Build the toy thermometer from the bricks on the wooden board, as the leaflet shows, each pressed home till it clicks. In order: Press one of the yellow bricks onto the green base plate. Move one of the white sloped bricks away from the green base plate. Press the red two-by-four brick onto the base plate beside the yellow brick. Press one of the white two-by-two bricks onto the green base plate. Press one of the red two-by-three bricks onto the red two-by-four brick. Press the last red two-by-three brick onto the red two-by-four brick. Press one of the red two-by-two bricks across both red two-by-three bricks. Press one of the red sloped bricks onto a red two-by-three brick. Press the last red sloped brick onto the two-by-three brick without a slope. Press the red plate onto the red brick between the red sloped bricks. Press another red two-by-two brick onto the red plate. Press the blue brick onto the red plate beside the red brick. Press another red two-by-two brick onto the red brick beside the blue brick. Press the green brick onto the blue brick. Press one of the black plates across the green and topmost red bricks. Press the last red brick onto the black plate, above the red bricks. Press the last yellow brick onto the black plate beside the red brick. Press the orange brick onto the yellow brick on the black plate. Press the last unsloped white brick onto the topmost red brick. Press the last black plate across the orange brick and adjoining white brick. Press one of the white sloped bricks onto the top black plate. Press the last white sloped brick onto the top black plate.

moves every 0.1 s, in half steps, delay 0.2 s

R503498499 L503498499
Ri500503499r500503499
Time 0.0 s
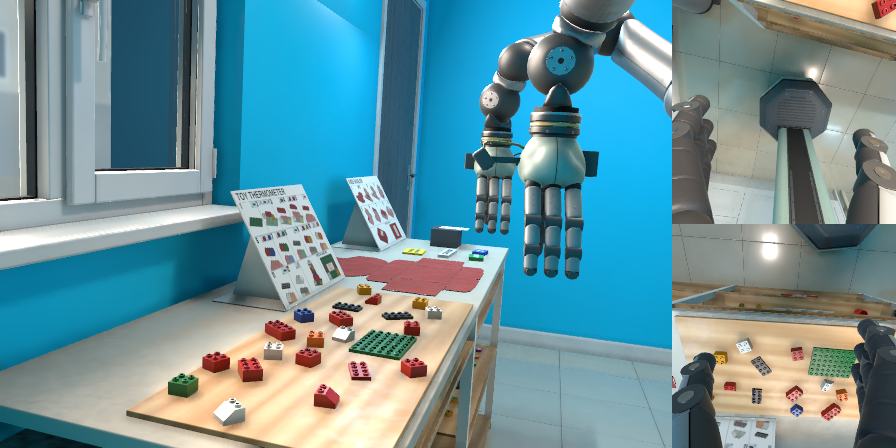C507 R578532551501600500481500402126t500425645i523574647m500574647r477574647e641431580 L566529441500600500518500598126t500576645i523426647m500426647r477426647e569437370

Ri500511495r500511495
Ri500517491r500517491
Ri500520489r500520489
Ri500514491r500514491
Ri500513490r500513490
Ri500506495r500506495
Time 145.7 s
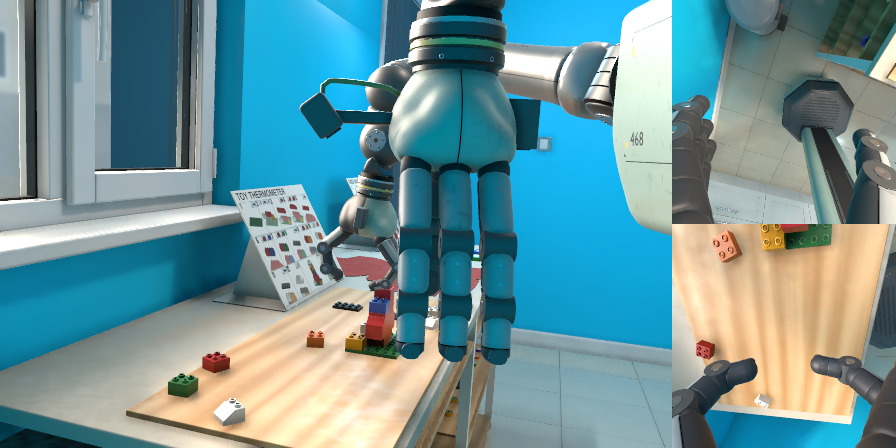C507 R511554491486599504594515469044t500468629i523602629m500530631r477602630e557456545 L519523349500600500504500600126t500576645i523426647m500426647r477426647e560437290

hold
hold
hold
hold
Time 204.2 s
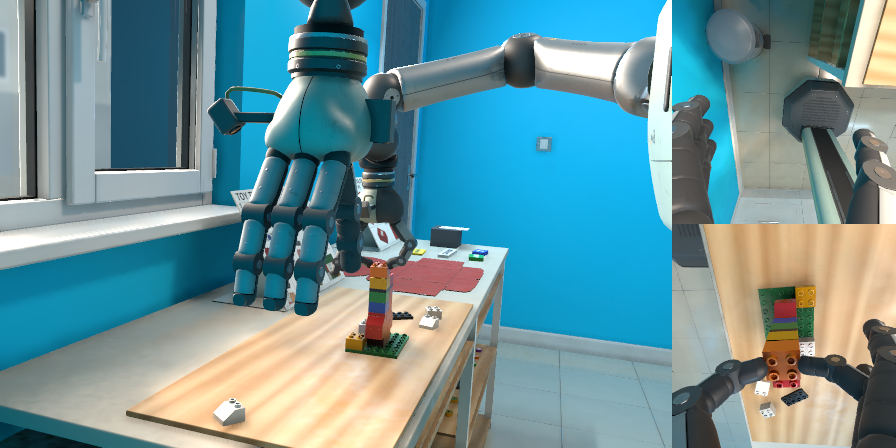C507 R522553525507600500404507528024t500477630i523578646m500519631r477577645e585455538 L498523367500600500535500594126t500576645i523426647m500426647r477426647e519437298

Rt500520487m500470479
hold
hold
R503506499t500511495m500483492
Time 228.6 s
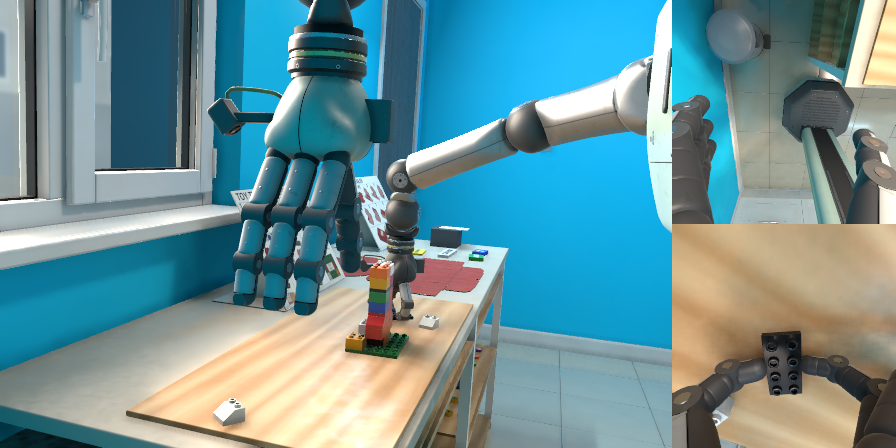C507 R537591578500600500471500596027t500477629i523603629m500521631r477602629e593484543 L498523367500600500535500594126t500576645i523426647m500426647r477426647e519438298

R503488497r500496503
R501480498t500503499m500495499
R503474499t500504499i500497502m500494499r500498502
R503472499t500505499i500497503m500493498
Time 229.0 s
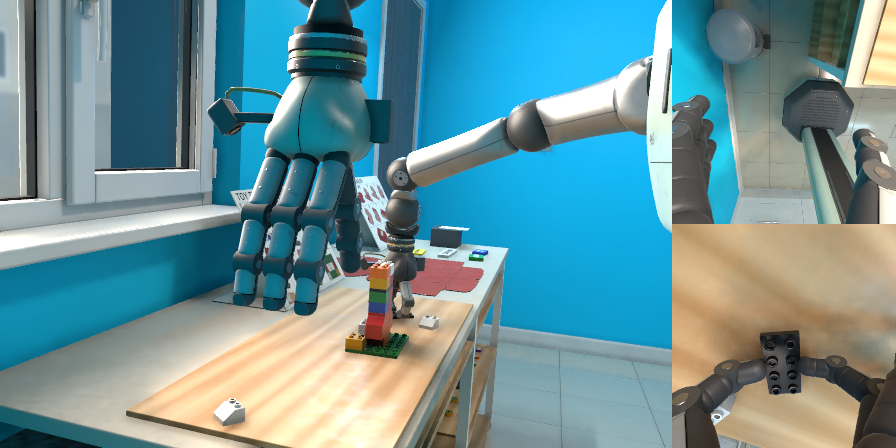C507 R537590578500600500471500596025t500476628i523598632m500519630r477599632e593484543 L498523367500600500535500594126t500576645i523426647m500426647r477426647e519438298

R501468496500498500500t500506498m500492497r500498502
R499456489500492500500t500507498i500497502m500490496r500496503
R498442480500486500500t500507497i500498501m500489495r500496503e513464504
R492428461500472500500t500508497m500488495
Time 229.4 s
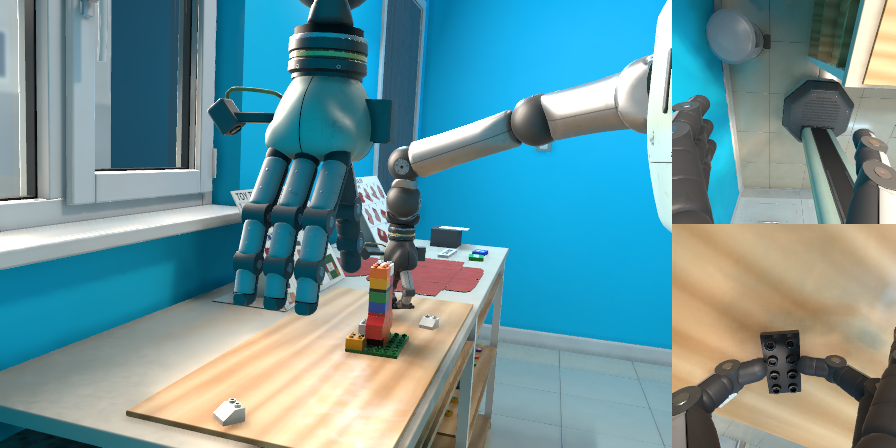C507 R537583578500600500470500595025t500477629i523596635m500519631r477597634e595481544 L498523367500600500535500594126t500576645i523426647m500426647r477426647e519438298

R488416441500460500500t500508496i500498501m500487494r500498502
R483416429500454500500e512456502
R483420425499452497500t500510496i500497502m500486493r500498502e499444497
R481426422499454497500t500510495m500485492r500499501e492442493
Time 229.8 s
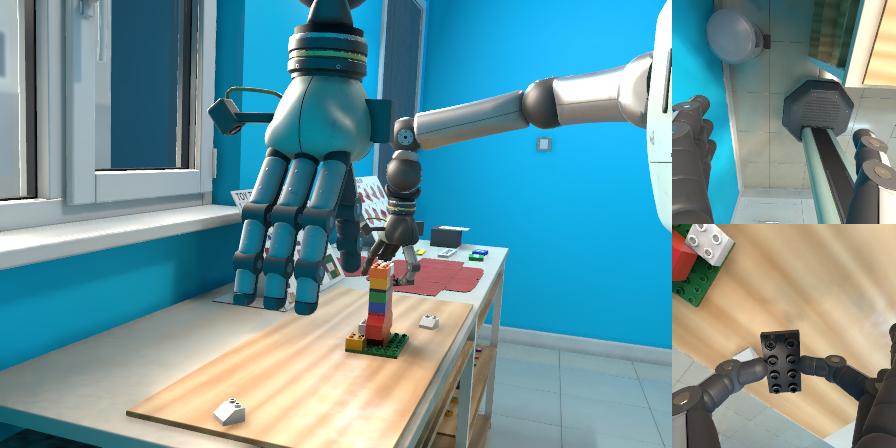C507 R534567568499600500448499586025t500477629i523593636m500519631r477594636e600473546 L498523367500600500535500594126t500576645i523426647m500426647r477426647e519438298

R480432420500454500500e488450492
R480434415500452500500t500511494i500498501m500483491r500502498e482454490
R478438413499454497500e477452486
R477450410499454497500t500512494i500498502m500482490r500501499e468454481
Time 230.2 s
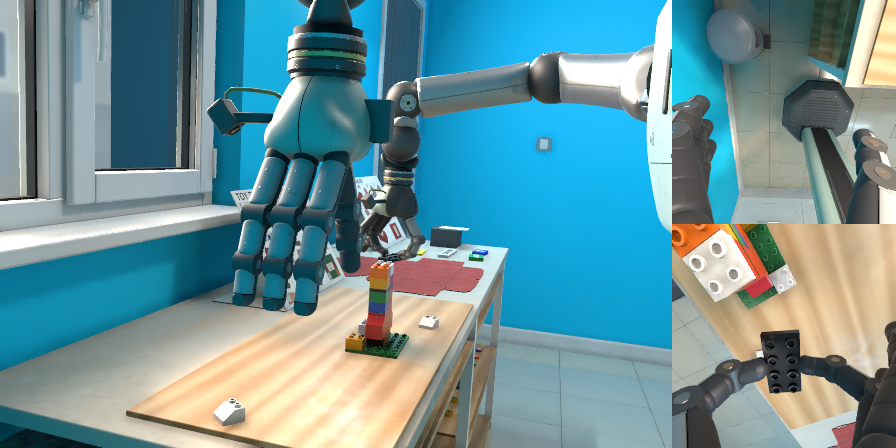C507 R530551551499600501421499561025t500477630i523591637m500519631r477593637e601461545 L497523367500600500535500594126t500576645i523426647m500426647r477426647e519438298

R479464411500456500500m500481489r500497502e468462481
R484492434500468500500t500513493i500498502m500480489r500495503e473482487
R492514461498480499500
R499516485t500514492m500479488r500496502
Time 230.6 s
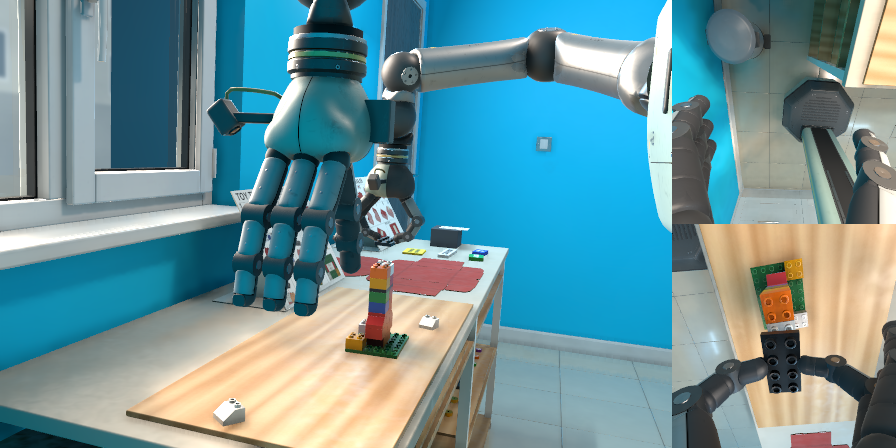C507 R525542533499600501405499532025t500477630i523590639m500519631r477593637e596451542 L498523367500600500535500594126t500576645i523426647m500426647r477426647e519438298

Rm500478487r500497502
hold
R503498499t500515491i500499500m500477486r500497502
R501500498
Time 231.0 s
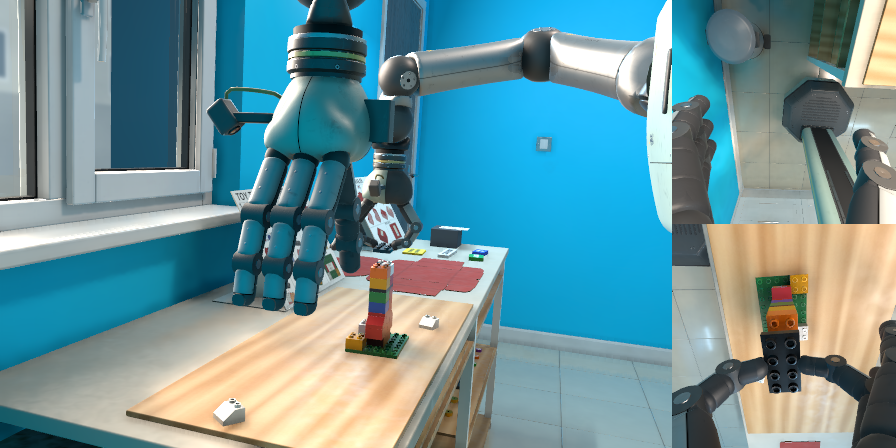C507 R524545529500600500404500526025t500477630i523588640m500519631r477588640e594451541 L498523367500600500535500594126t500576645i523426647m500426647r477426647e519438298

R498510493t500516491i500498501m500476485
R497518491499500497500t500517490i500497502m500475484r500498501
R498520493
R501516498t500518489i500497502m500474483r500498501
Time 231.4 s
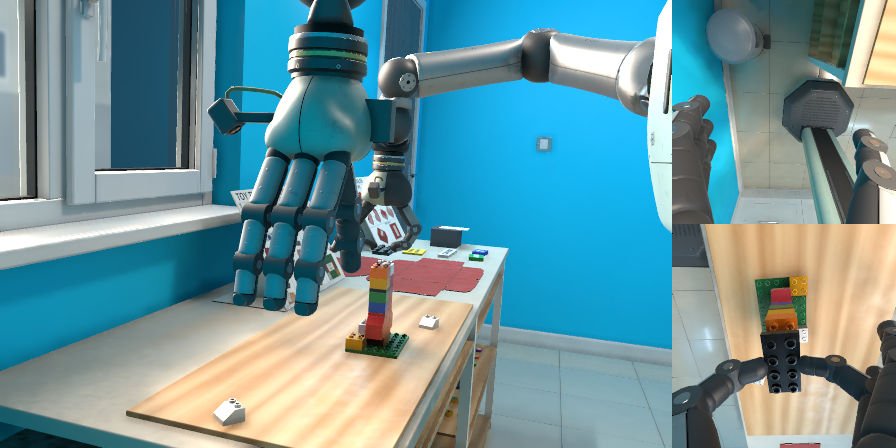C507 R524546529500600500404500526025t500477630i523587640m500519631r477586641e593452541 L498523367500600500535500594126t500576645i523426647m500426647r477426647e519438298

R502514501
R503510499t500519489i500498501m500472482r500497501
R501504496
R502502494t500520488m500471481r500498501
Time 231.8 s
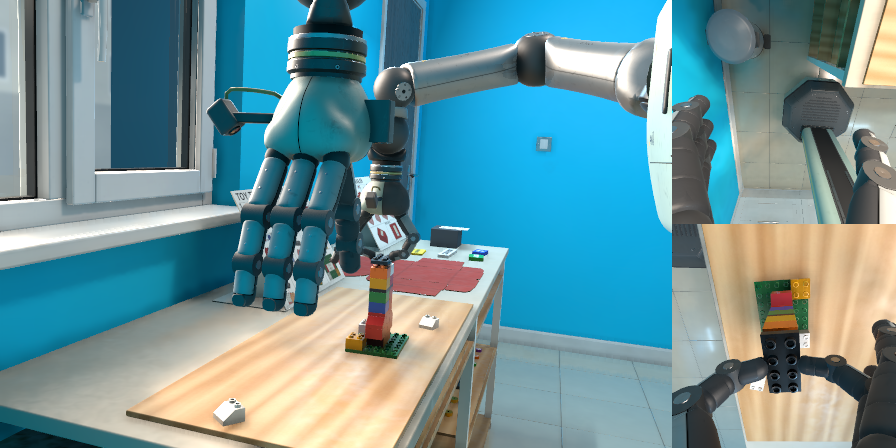C507 R523550528501600499404502526025t500477630i523584643m500519631r477584642e591454541 L498523367500600500535500594126t500576645i523426647m500426647r477426647e519438298

R503500497t500520487i500498501m500471480r500499501
R506500500
R505502504t500521486i500498501m500470479r500498501
R501500504
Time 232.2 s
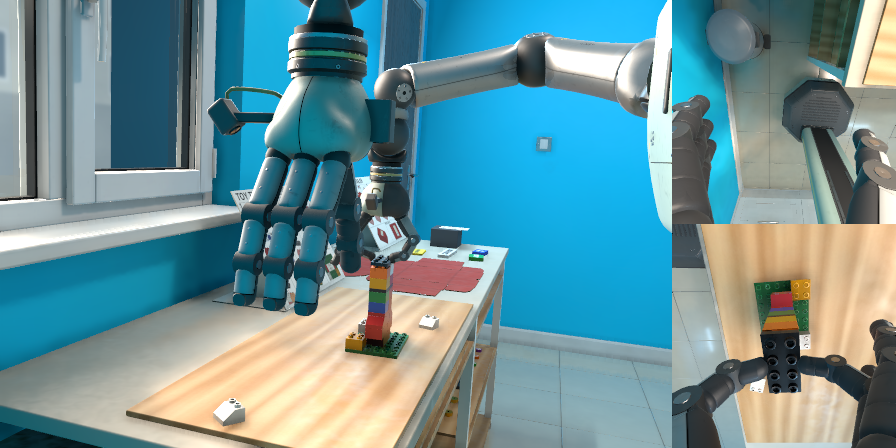C507 R523551528501600499404501526024t500477630i523582643m500519631r477581643e591454541 L498523367500600500535500594126t500576645i523426647m500426647r477426647e519438298

R499500502i500498501m500469478r500497501
R496500499
R499502496
R502504494
